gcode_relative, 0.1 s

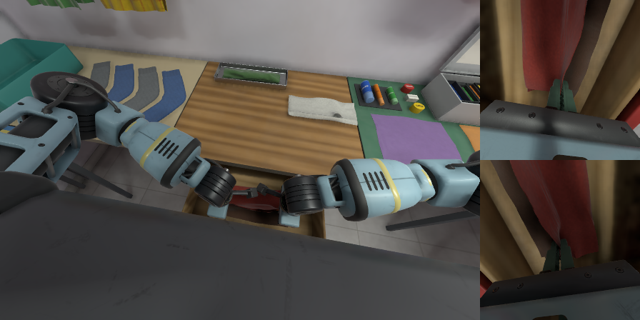R 345 -104 694, 9 -2 -100, 100 -3 9, 5. L 333 88 695, 9 1 -100, -100 2 -9, 3. Base. Head 10 60. Camera 197 12 1240, 49 9 -87, 17 -98 0

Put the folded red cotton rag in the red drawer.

T1 G91 G1 X0.0 Y0.0 Z0.0 A0.0 B0.0 C0.0 S6.9
T2 G91 G1 X0.0 Y0.0 Z0.0 A0.0 B0.0 C0.0 S0.1
